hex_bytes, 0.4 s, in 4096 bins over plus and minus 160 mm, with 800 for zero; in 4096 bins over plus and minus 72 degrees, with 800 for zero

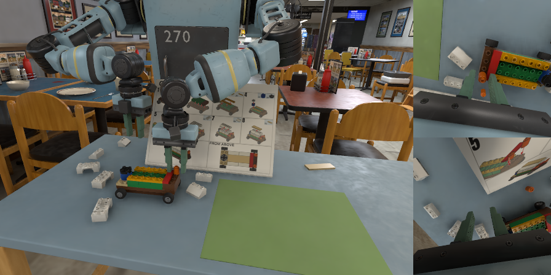R -221 285 734, 1 100 1, 93 -1 -36, 33. L -75 330 594, 0 100 0, -99 0 13, 27. Base. Camera 401, 1 37 93, 100 -2 0

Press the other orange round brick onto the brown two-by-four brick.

800800800800800800B458017FF774800800800C04800800800
